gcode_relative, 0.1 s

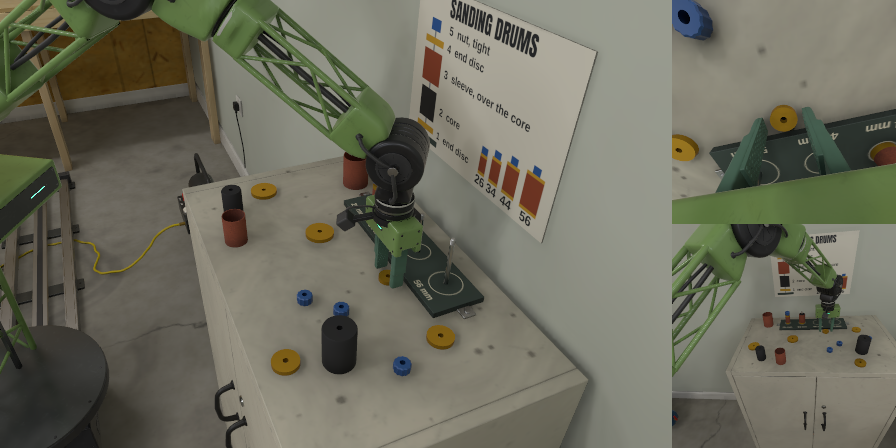R 1019 -69 10, 0 0 -100, -55 83 0, 46. Base. Camera 1049 -810 656, -13 80 -59, 98 17 1

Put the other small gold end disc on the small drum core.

G91 G1 X-0.2 Y0.0 Z-1.2
